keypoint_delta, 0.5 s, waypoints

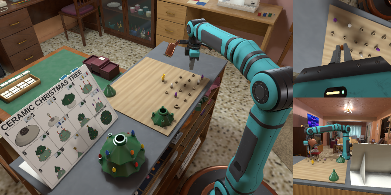R 243 710 1036, 0 100 0, -5 0 -100, 11. Camera 812, 0 67 74, 100 1 0

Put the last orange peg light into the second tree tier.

R373472340502499495496499505
